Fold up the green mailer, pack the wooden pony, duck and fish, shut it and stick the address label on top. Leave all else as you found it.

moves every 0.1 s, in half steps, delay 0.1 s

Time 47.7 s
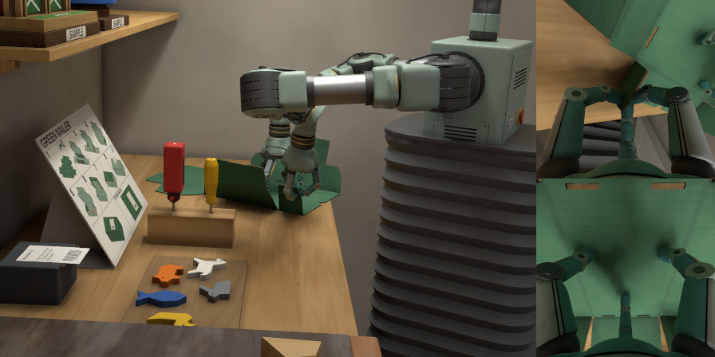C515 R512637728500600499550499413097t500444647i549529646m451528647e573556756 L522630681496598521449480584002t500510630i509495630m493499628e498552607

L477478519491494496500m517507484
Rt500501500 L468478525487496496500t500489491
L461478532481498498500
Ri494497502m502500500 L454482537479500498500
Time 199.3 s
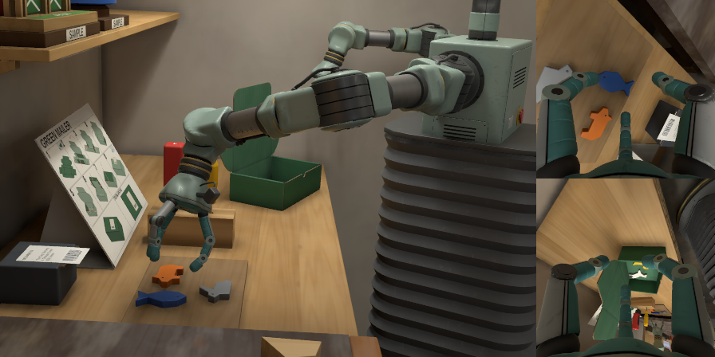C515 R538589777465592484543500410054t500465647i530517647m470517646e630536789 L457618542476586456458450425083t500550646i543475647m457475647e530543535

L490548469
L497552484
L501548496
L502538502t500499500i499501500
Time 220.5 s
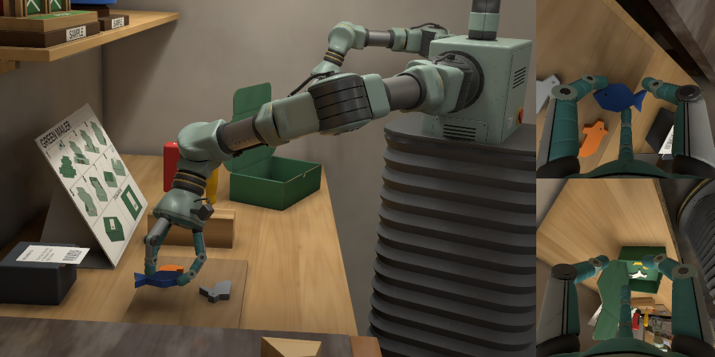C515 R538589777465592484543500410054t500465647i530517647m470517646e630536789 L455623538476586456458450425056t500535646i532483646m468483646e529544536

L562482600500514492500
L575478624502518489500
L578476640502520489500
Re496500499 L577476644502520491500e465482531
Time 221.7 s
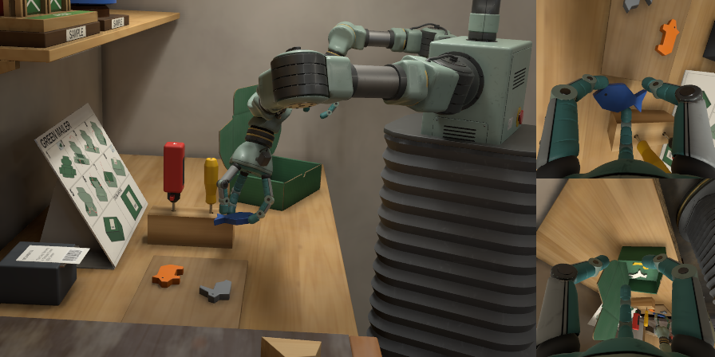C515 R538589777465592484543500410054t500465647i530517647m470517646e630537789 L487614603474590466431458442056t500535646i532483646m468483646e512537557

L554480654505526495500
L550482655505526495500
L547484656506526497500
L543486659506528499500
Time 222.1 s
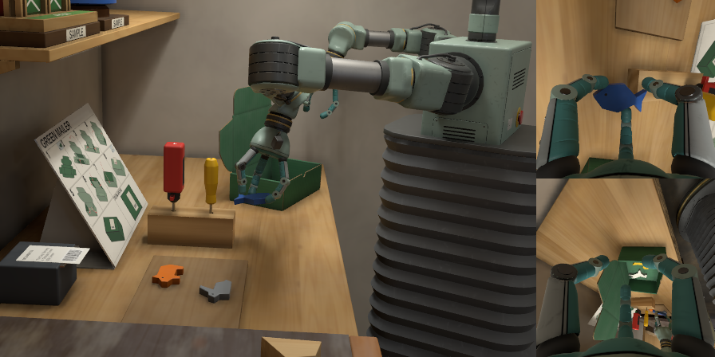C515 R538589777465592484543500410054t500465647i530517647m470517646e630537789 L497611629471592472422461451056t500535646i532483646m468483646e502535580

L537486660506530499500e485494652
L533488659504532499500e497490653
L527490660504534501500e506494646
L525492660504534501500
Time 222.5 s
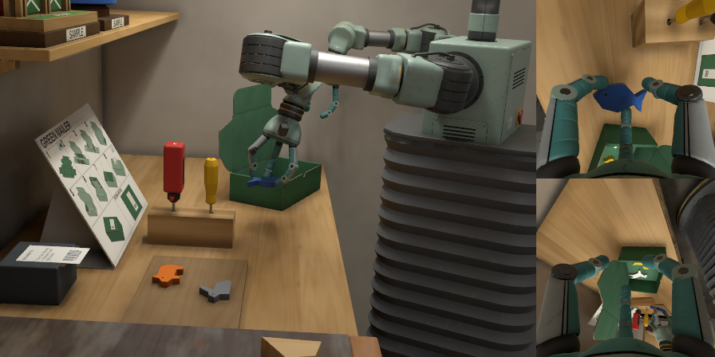C515 R538589777465592484543500410054t500465647i530517647m470517646e630536789 L503609657468592479414462464056t500535646i532483646m468483646e499534606

L521492661507536503500
L517494660507538505500
L514496658505540507500
L515496660506542509500
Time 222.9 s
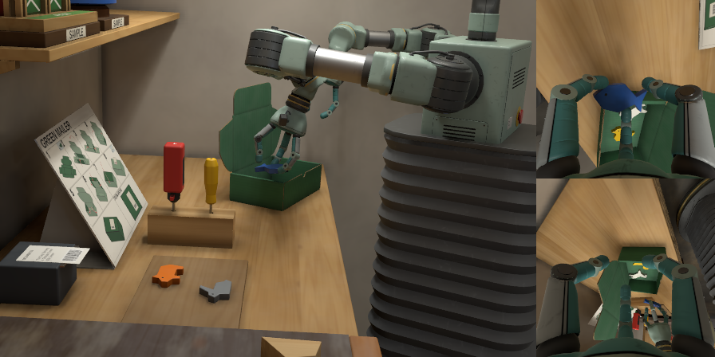C515 R538589777465592484543500410054t500465647i530517647m470517646e630536789 L507608685463592488409462482056t500535646i532483646m468483646e502533629

L519496659506544511500
L520496657505544513500i495501500
L523496652505544515500
L525500638503542516500
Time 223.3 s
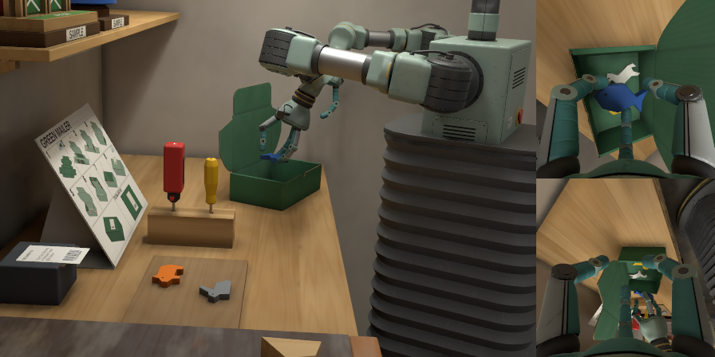C515 R538589777465592484543500410054t500465647i530517647m470517646e630536789 L509608713457590500410457504056t500535646i532483646m468483646e510535649

L518530594504530511500
L509562547503516507500
L502586510503506504500
L499588496
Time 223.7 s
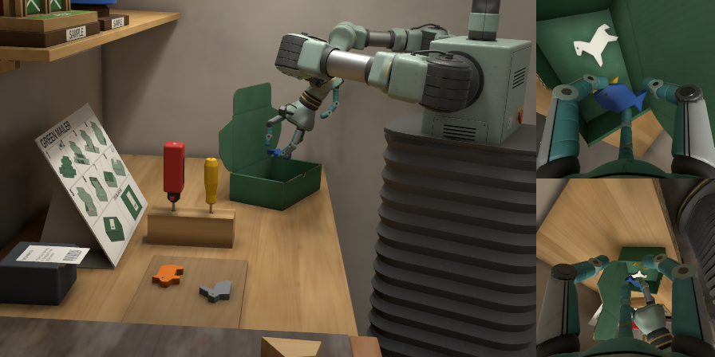C515 R539589777465592484543500410054t500465647i530517647m470517646e630536789 L513612732452587510415451520055t500535646i532483646m468483646e519539662

L499574494
L501560496
L504544497
L504536497
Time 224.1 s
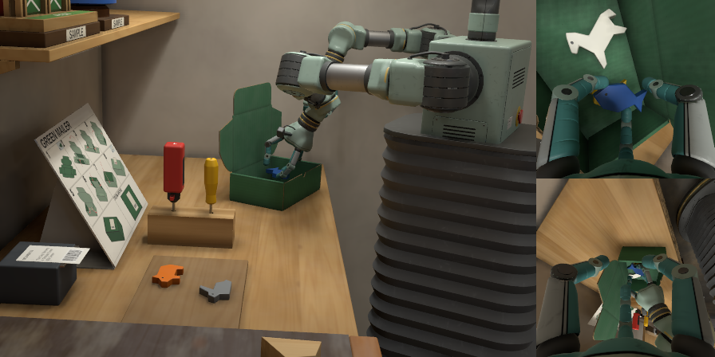C515 R538589777465592484543500410054t500465647i530517647m470517646e630536789 L512626732451587511416450521055t500535646i532483646m468483646e520549663

L501524496
L501516496
L499506496t500502500i497500499m503500500
Lt500504501i501498500m499498501
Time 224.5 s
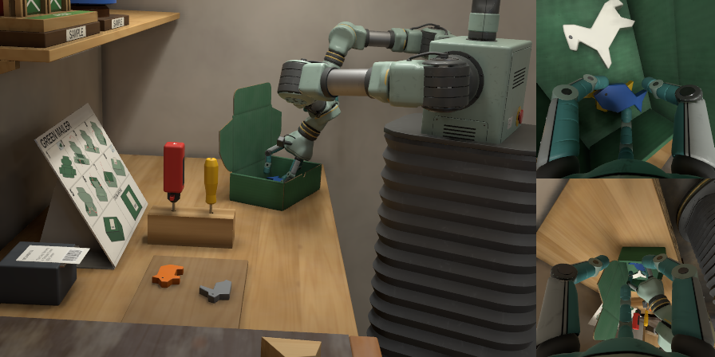C515 R538589777465592484543500410054t500465647i530517647m470517646e630536789 L512632732451587511416450521055t500535646i532483646m468483646e520553664

Lt500506501i503497500m497496501
Li503496501
Lm497498500
Lt500504500i504497500m496498500
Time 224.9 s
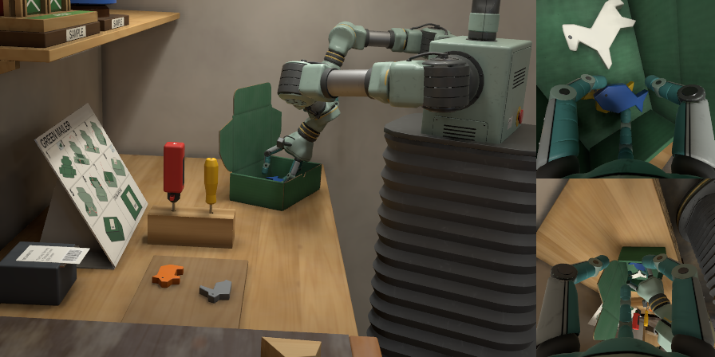C515 R538589777465592484543500410054t500465647i530517647m470517646e630536789 L512632732451587511416450521063t500540647i534481646m466480647e521554664

Li504497500
L500496498t500503500i505497500m497498500
L498496498t500504500i506496500m497498500
Lt500503500i506496500
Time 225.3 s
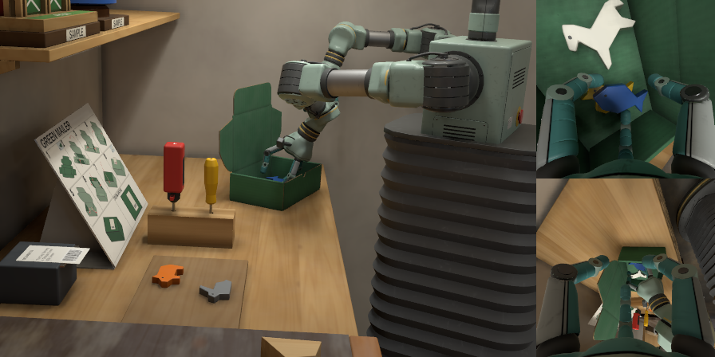C515 R538589777465592484543500410054t500465647i530517647m470517646e630536789 L512632732451587511416450521072t500544647i538478647m462478647e521554664

Li502499500m498499500
L499496496i499500500
Li498501500
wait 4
L501498494
hold
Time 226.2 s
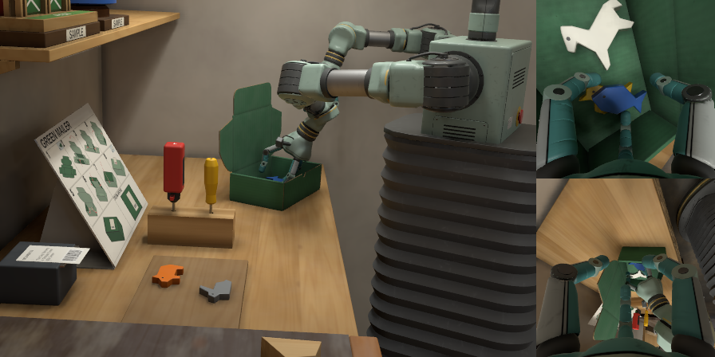C515 R538589777465592484543500410054t500465647i530517647m470517646e630536789 L512632732451587511416450521077t500546647i540476647m460477647e520554663

hold
hold
L499480496
L499460496
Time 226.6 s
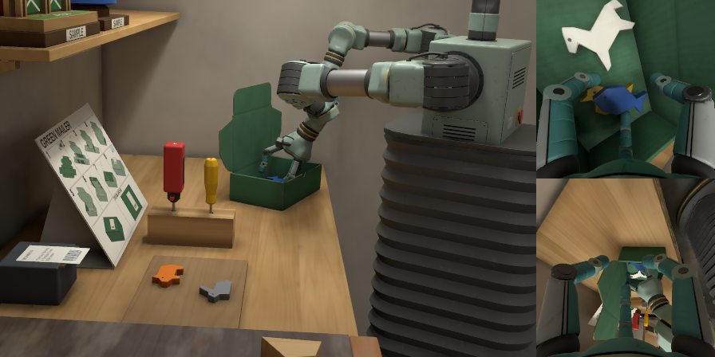C515 R538589777465592484543500410054t500465647i530517647m470517646e630536789 L512632732451587511416450521077t500546647i540476647m460477647e520554663

L500430498
L502414498
L502416498
R499496496500498500500t500501500i499500500m501500500 L503430493500502500500m501500500
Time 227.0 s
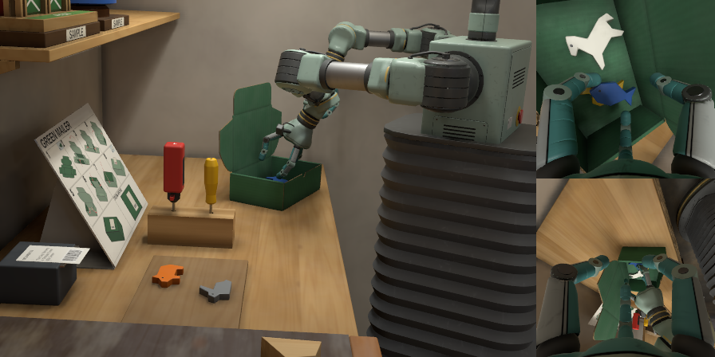C515 R538589777465592484543500410054t500465647i530517647m470517646e630536789 L511621732451587511416450521077t500546647i540476647m460477647e519547662

R491492496503484504500 L495444474501508496500t500496499i495503499m505503499
R481488496506466509500 L489450453504518491500t500497500i497502500m503502500
R473486495509452513500t500504499i495497499m505497499 L480448430508528486500t500499500i499501500m501501500
R468484494509446517500t500503500i498498500m502498500 L476444417509536484500t500496500i495503500m505503500
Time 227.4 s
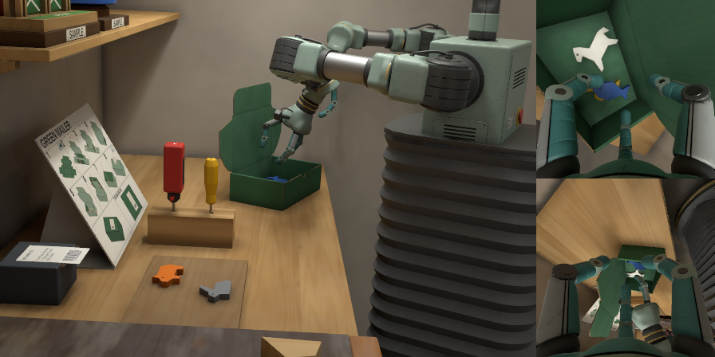C515 R537588777464592481553503415052t500466647i530517647m471517646e628536789 L510612728455588515416452525071t500544646i537478646m463479646e515539657

R466484494509444517500t500504499i495497499m504497499 L470438410511542484500t500497500i497502500m503501500
R469484496510444518500t500501500i499500500m501499500 L461436406511548482500t500496500i496502500m504502500
R469484496512444520500t500503499i495497499m504498499 L450436402513554481500t500496500i496502500m504502500
R469484498512446522500t500501501i500500501m501500501 L436434400515558483500t500496500i496502500
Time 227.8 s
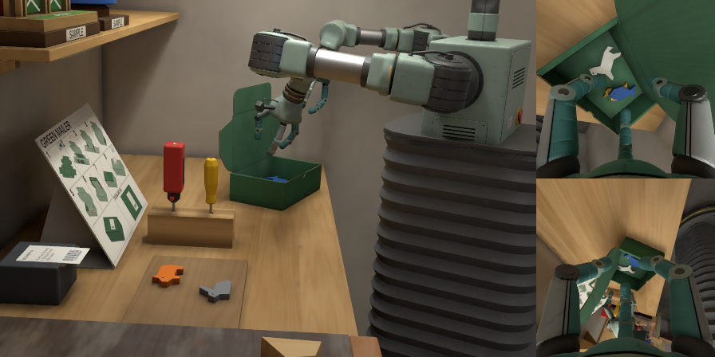C515 R530586776463589474577514437044t500470646i526515646m474515646e624537788 L505602714470590530420459544063t500540646i534480646m466480646e503535633

R467482496512446522500t500503499i496498499m504498499 L422436401517558484500t500496500i496502500m504502500
R467482496512446522500t500501501i500500501m500500501 L408440406520556486500t500496500i496502500m504502500
R467482496511446524500t500503499i496498499m503498499 L399444420520554490500t500496500i496502500m504502500
R467484496511446524500t500501501i500500501m500500501 L396448435519550492500t500496500i496502500m504503500
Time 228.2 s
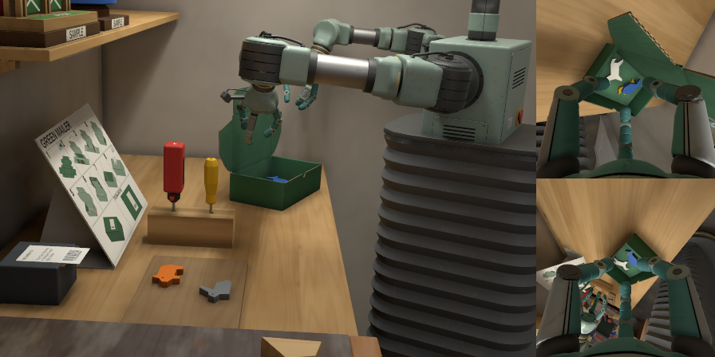C515 R525584776461586468590528466039t500472646i523514646m476514646e619537787 L492592698491589546434460564052t500535646i529483646m471483646e498535603

R471486497511450524500t500503499i496497499m504498499 L401452454517544495500t500496500i496502500m504503500
R473486497511454524500t500499501i501500501m499501501 L415458470513536495500t500496500i496502500m504502500
R479488498510464520500t500499500i501501500m499500500 L436466484511526496500t500496500i497502500
R485490497507474515500m498501501 L456474492508518498500t500499500i499501500
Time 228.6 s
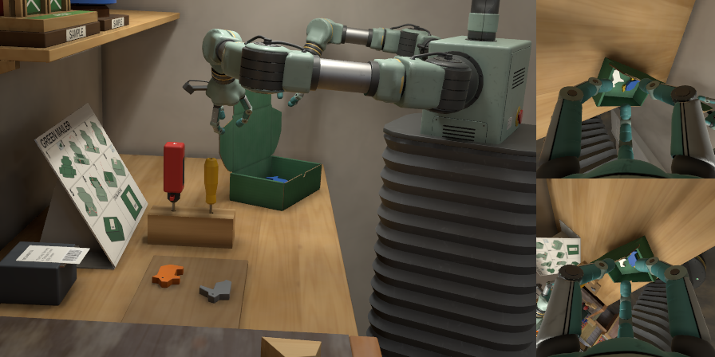C515 R519582776459583462591542494035t500474646i522512646m478513646e613538785 L475584691507584554450456574042t500530646i525485646m476486646e499537593

L477484496t500496499i495503498m505503498
R500496498503494504500 Lt500499500i499501500m501501500
Lt500497499i495503498m504503498
Lt500500501i502499501m498499501
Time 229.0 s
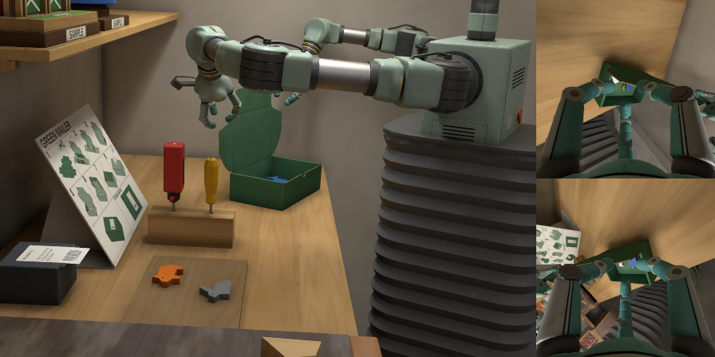C515 R517581776459582460589546503038t500473646i523513646m476514647e611538784 L471582690510582556454454576035t500527646i522487646m479487646e499537595

Lt500498500i498501500m502501500
Lt500501501i503499502m497498502
Li502499501m498499501
hold
R503496495 L504498499
hold
L504498499
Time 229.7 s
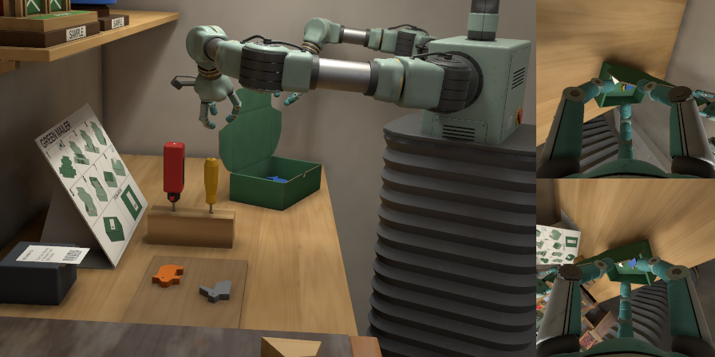C515 R517581776459582461589546503038t500473646i523514646m476514647e611538784 L471582690510582556454454576037t500527647i523487647m477487647e499537595

R502496498
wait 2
R493516485t500502500i498498500m503498499 L506514511t500498499i497502499m503502499
R485536474t500508497i490494496m511494495 L510530522502502500500t500493498i491505497m509505497
R480548469t500504500i497498500m504498500 L512542530t500498499i497501499m503502499
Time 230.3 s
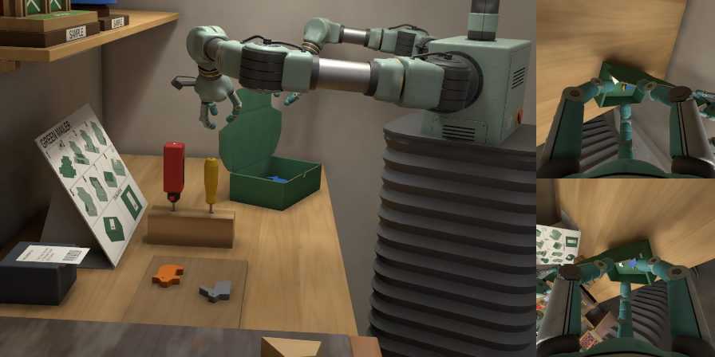C515 R517581775459582461589546503037t500473646i523513646m477513647e611538784 L471582691510582556454454576037t500527646i523487647m477487647e499538595

R480548471t500502500i497498499m503498499 L510544529t500493497i491505496m509505496
R483536477t500508498i490494496m510494496 L508536523t500500502i500500502m500500502
R490528482t500503501i498499501m502499501 L509526517t500499502i500500502m500500502
R495514485i504502502 L510514510500500500500t500499502i505498502m500500502
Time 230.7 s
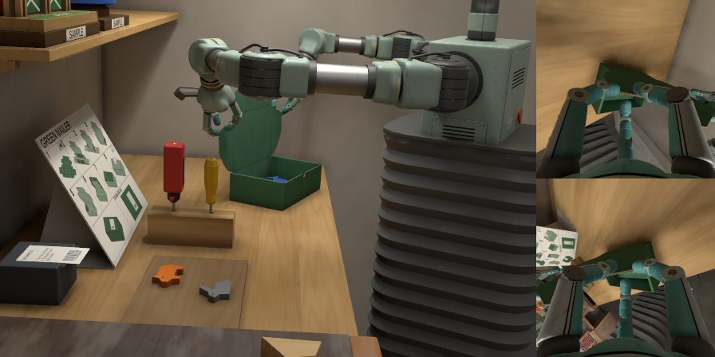C515 R513589771459582461589546503022t500480645i516509644m485509644e608543783 L473590696511582556454454576021t500520645i516491644m485491644e498542599

R498508488t500500502m498501503 L507508505t500496501m503502501
R500502492t500503500m502499501 L506502501t500495500m504502500
Rt500505501 L504500499t500495500
R504498497t500504498i493496497m506497497 Lt500495497i492504497m507504496
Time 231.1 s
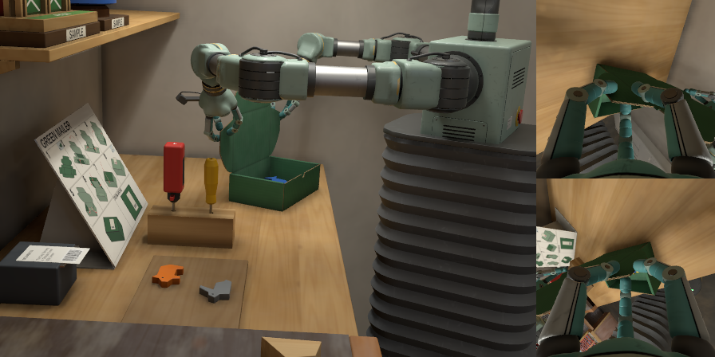C515 R512592769459582461589546504022t500482646i519511646m486508646e607544783 L474592698511582556454454576023t500518647i520489646m485492647e498543600

Rt500510494i483491492m513492491 Lt500488493i482510491m516509490
Rt500516490i475486486m521488485 Lt500482489i474515484m524514483
Rt500516490i477487484m520488484 Lt500485491i477512485m522513483
Rt500507496i487495493m514493491 Lt500487493i481506490m521514484
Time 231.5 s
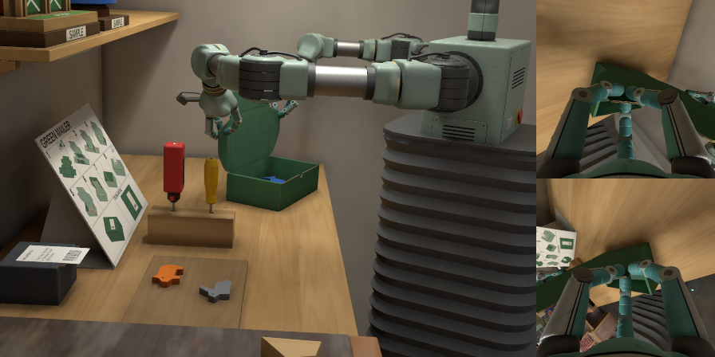C515 R512592769459582461589546504004t500491642i511504643m492504642e607544783 L474592698511582556454454576002t500507642i510498641m493495643e498543600

Ri490500496 L504496497500498500500i484504491m521514483
R507496497498504498500t500505497i492502497m513492491 L507496495500494498500t500487492i483503491
R513496493495510497500t500507497i489501496m515491491 L513496491499490494500m521515483
R522496486493520493500i489501496 L522498488498480490500t500487492
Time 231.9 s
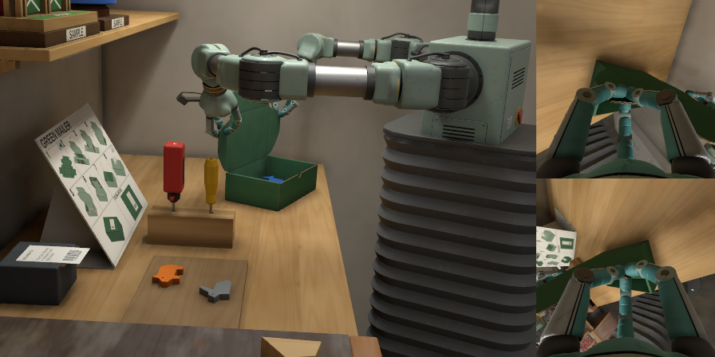C515 R513592769459582460589546502002t500492642i510501641m492505642e608544783 L474592698511582556453454575000t500507642i509499641m493495643e498543600

R530496478488530488500t500509496i487501495m516489489 L532498486497472484500
R533498469485538485500t500510494i485501493m517488487 L542498486496462478500
R534498463480544481500t500511493i482499491m519486484 L547498489495456474500m520517482
R524500455478550480500t500513492i479498489m521484482 L546500493494448471500
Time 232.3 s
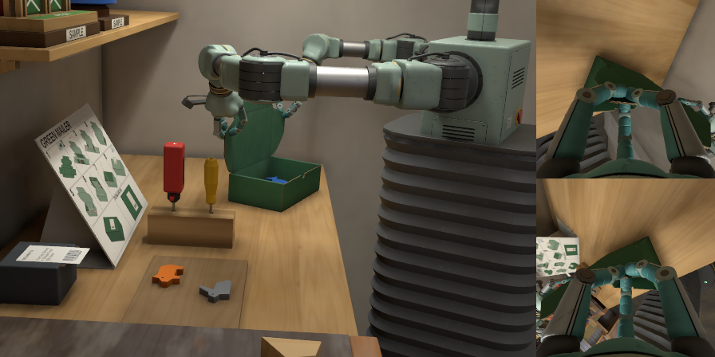C515 R517592766458582462591540487001t500493643i510501642m493505643e613544785 L478592696509582556440460569000t500506642i509499641m494494643e498543596

R514502448475556478500i479499489m520483482 L543502500496444468500i482502490
R502502447473558479500t500512493 L536502509497442466500
R491504445471562477500t499511493i482493487 L529504515497440464500m519518482e498504513
R480508449466566474500e468498490 L519506523496434458500i482506488m518518483e496504523
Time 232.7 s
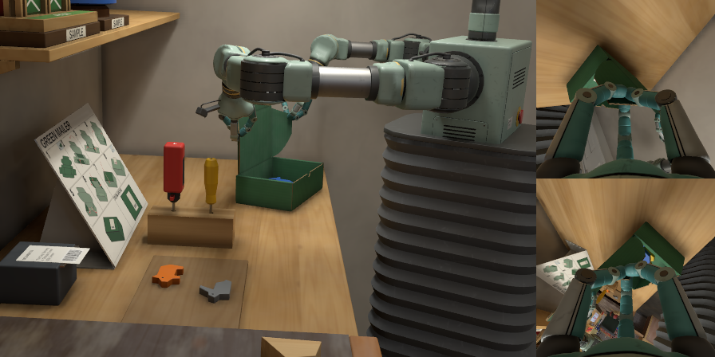C515 R520592760456582465585526454000t500494642i508501642m493506643e616544786 L484592694506582556415474546000t500506642i509499641m494494643e499543593

R470508451462572471500e461500487 L511506526497426454500e495502527
R467508454459576469500t499510494m522482479 L510506529496422450500e496508529
R467508454459578469500t500513492i483494489m522486482 L508506531498422449500
R470506459460574471500 L508504533498424449500
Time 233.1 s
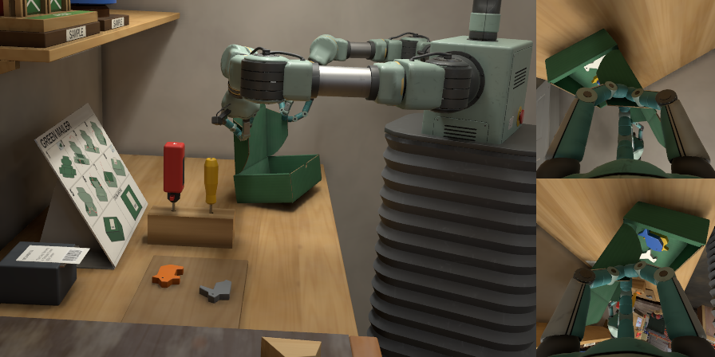C515 R516592753454582467560502420001t500493642i507500640m491506645e613544785 L486593697502582557400498507000t500507642i509501640m493494644e499543595

R472506463460570473500 L510504533499428451500m519519481
R478506470463564477500 L510502533499434455500
R481506473467558478500 L510502531501442461500m519520481
R488504480477540484500 L509502525501460473500i482503490
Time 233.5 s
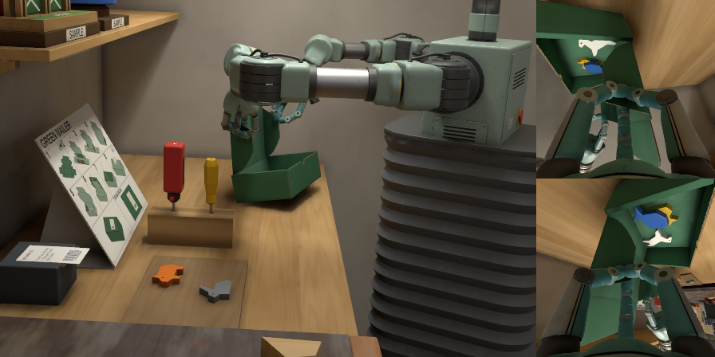C515 R511592748452582469520476405002t500493641i506501640m490508646e608544783 L486593702500583556410525464001t500507642i509502640m494493644e498544599

R493504487486518492500 L507504515501482485500
R505504495505484505500 L506504501501516506500
R513506504521454516500t500510495i486494491m523484482 L504504489501546526500t500488494i485502492m517520483
R521506514533430524500t500508497i489496494m519486486 L500504478502570540500t500492496i489500495m513518487
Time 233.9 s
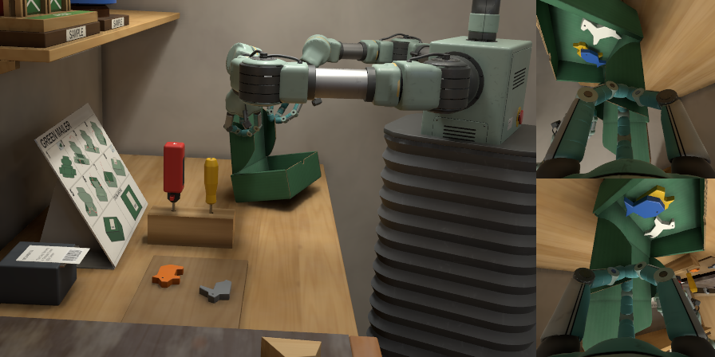C515 R510592747452583470503467405002t500493641i506501640m490508646e606545783 L486593704499583556419533451002t500507642i508502640m494492644e498545601

R521504522540418529500t500506497i491497495m518488487 L495504473501582549500t500495498i493500498m510510492
R520502529540414529500t500503499i495499498m514491490 L488502470502586551500t500498499i497499500m504503498
R516498530540416529500t500494503i504504503m503499497 L484498469501582549500t500500499i500499500m500498500
R516488531534428526500t500488504i511508505m496504500 L481488465502572542500t500501499i501499499m499498500
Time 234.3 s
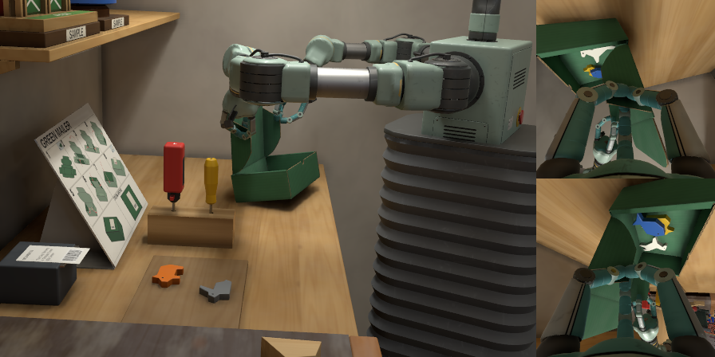C515 R513593750453582468545491411002t500493642i506502641m488506646e610544784 L486593700502583556401509490002t500508643i509502641m493494644e498544597

R518478531529442521500t500487505i510507505m495505501 L483476463503558534500t500499499i499501499m501499500
R525464532521458516500t500487503i511508504m491506502 L486462460503542526500t500500499i500500499m499499500
R530450531514470511500t500494501i506504502m495503501 L487450456501528518500t500503500i502499500m497498500
R535442532510482508500t500495500i505503500m495503500 L491440453502518512500t500511502i508492503m487495500
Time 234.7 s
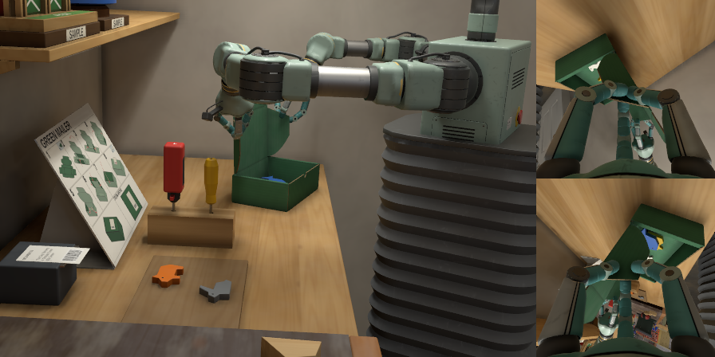C515 R516590756455582466574513434024t500479647i517510646m483510646e613543785 L482590694505583556404488526006t500509642i511501641m492491645e499542592

R532436528507486505500t500500499i501501500m499501500 L493440454502512508500t500508503i506493504m489497501
R517436513513484506500 L497458466499506506500t500512503i509490504m488496501
R497436493522476508500t500504500i497498500m503498500 L502482479499502506500i506492503m494498501
R477438474532468508500t500506498i493495497m508496497 L508510486498500509500t500509501i508492502m494498501
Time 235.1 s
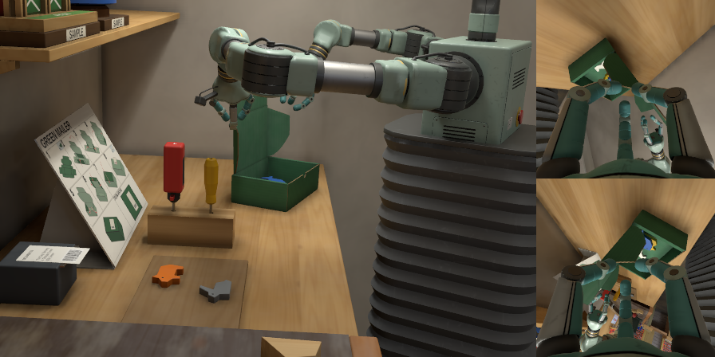C515 R521580761455583466580520443032t500476646i521512647m479512647e618538786 L481581687504582557408481534026t500520645i518493644m480487646e500538586

R466438460536462509500t500502500i497498500m503498500 L509528484498500511500
R456436450540458508500t500503499i496498498m504498498 L510546480498500513500t500506501i506496501m495498501
R450438442543458510500t500508497i489494495m510494495 L512558479498500513500t500505500m496498500e503520483
R443444436544456508500t500503501i498499501m502498501 L515570483496500513500t500505500i504497500m496498500
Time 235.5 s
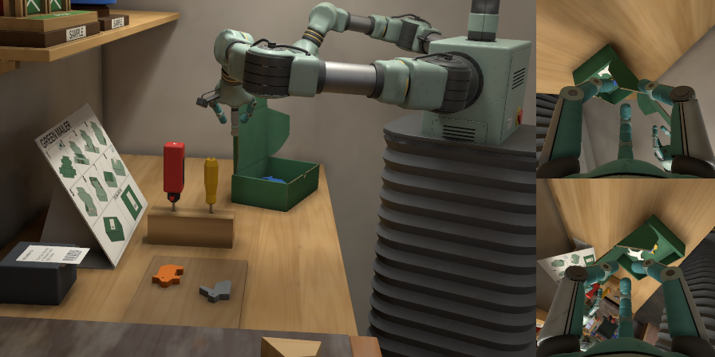C515 R514569755458587475589535470020t500481645i515509645m485509645e607526781 L481586684499583555409476535044t500530646i526485646m474485647e501540582

R434450433544454508500t500501502i500500503 L516580489496500513500t500504500i503498500m497498500
R425460429544454506500t500500502i501501503m499501503 L516586499497500515500t500503500i503498500m497498500
R417466429546454505500t500501499i498499499m502499499 L518590509497500515500t500504500i504498500m496498500
R413474429545454503500t500510495i488493493m513493493 L522582518497500515500i503498500
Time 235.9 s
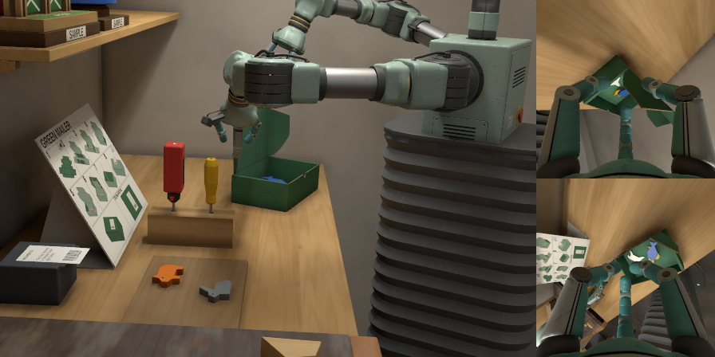C515 R503561744459590487591542504014t500485646i513507647m487507646e592516770 L483600682492584554412469535054t500535646i530483647m470483647e501545582

R411480432543456502500t500504500i496498500m503498500 L523572524497500515500t500503500i503498500m497498500
R417486441539460501500t500501502i500500502 L523554524496500513500
R425488449535464501500t500499503i501501503m499501503 L520536521498498511500
R444492464529472501500t500503501i498499501m502499501 L513518514
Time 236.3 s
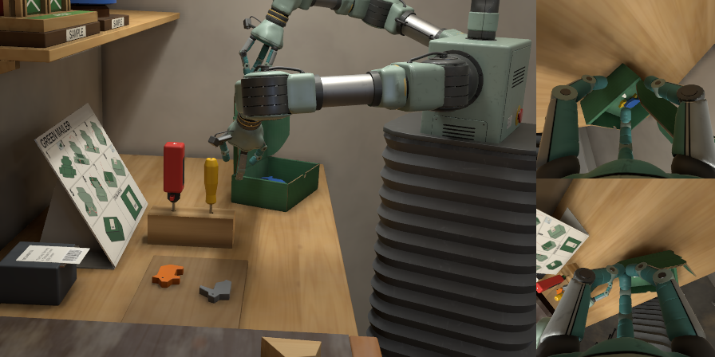C515 R489558734461592498586538534004t500489646i508505645m491505645e580512757 L486612685486584552414464536061t500538646i533481647m467481647e500550585

R461494475520480500500t500505500i496498500m503498500
Rt500505500i496497500m504498500
R493496495504494501500t500503499i497498499m502499499 L504496501
R502498502t500504498i494497497m506497497
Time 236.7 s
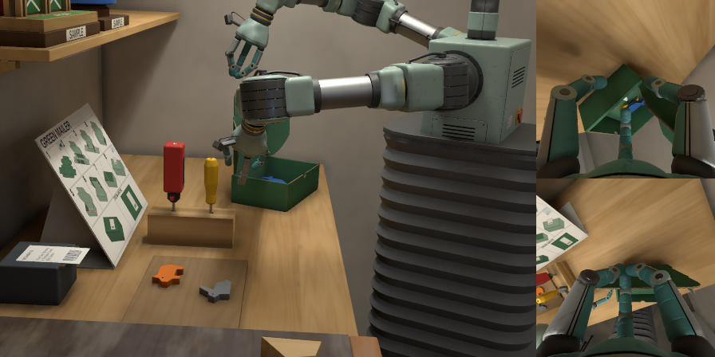C515 R480557729461592505581531550000t500492647i507504647m492504647e571510746 L487614687484584552415461535061t500539646i533481647m466480647e500552587

Rt500505498i494496497
Rt500505498
hold
R504498499
